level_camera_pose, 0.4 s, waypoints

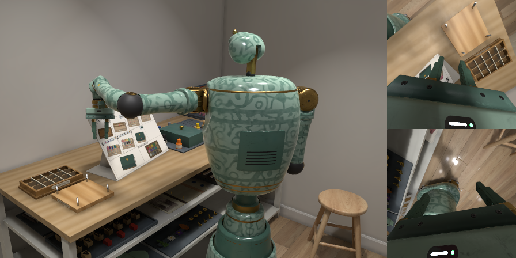R 425 882 1765, 0 100 0, 99 0 12, 110. L -381 515 1385, 2 96 -28, -100 0 -8, 36. Base. Camera 1573, 1 32 95, 100 -2 0
R606721691500600500599500512110 L405629596502596472400500492036 B500500500

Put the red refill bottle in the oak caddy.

L424633624492598480407500536036
